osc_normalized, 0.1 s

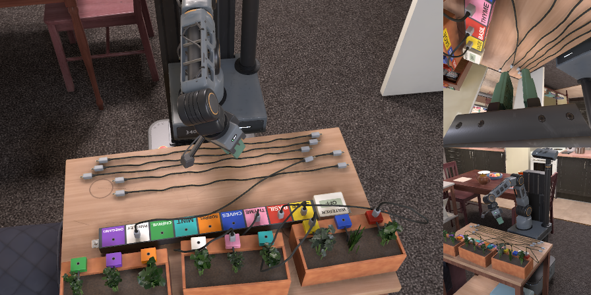R 472 46 944, -8 43 -90, -74 -63 -24, 18. Base. Camera 1196 -68 1886, -61 7 -79, 11 99 0

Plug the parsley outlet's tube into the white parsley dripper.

[-0.031, 0.118, -0.037, 0.072, 0.076, -0.057, 0.61, 0.000, 0.000, 0.000]
